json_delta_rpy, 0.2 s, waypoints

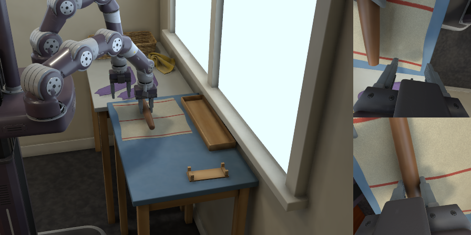R 451 193 44, 1 8 -100, 100 1 1, 35. L 353 308 74, 0 0 -100, -100 -1 0, 62. Base. Camera 199 -1507 989, 20 84 -50, 98 -22 1

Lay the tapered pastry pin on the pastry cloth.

{"right": {"position": {"x": -2.8, "y": -0.4, "z": -21.0}, "grip": 0.61}, "left": {"position": {"x": 0.1, "y": -0.7, "z": 0.1}, "rotation": {"roll": -0.1, "pitch": 0.2, "yaw": 0.1}}, "base": {"forward": 0.5, "left": 0.3, "turn_left": 0.0}}
